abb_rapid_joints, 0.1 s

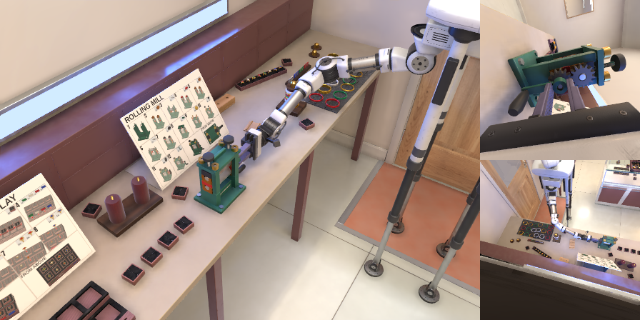R joints -12 74 -105 68 -118 -20 -73, 642 657 91, 1 100 -1, 0 1 100, 25. Torso joints 631. Base. Camera -21 1618 1110, 42 -62 -66, -83 -57 0
MoveAbsJ [-11.8,73.7,-105.4,67.7,-118.0,-20.3,-73.2], vmax, fine, tool0;
g_MoveTo 25.3;
Set_torso [631.4];
Set_base [0.0,0.0,0.0];

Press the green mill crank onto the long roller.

MoveAbsJ [-13.0,73.8,-105.3,66.5,-117.9,-20.5,-72.8], vmax, fine, tool0;
g_MoveTo 0.0;
Set_base [0.3,-0.2,0.0];
